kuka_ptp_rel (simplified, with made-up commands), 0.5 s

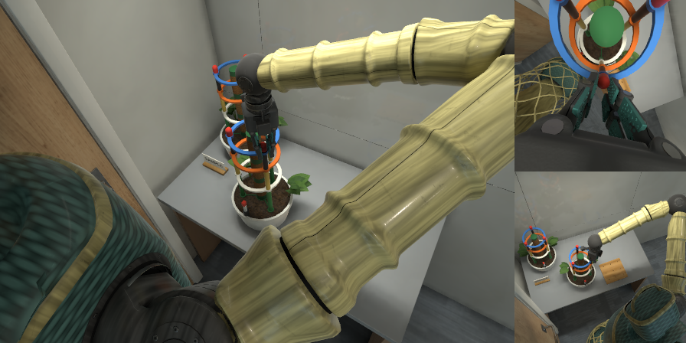R joints 117 39 61 126 -80 -69 47, 572 -89 435, 1 0 -100, 54 -84 0, 18. Torso joints 807. Base. Camera 37 -346 1051, 56 30 -77, 37 -93 -10

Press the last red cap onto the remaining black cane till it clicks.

PTP_REL {A1 -1.52, A2 -0.16, A3 -0.38, A4 -0.15, A5 -1.68, A6 0.62, A7 0.48}
GRIP(0.4)
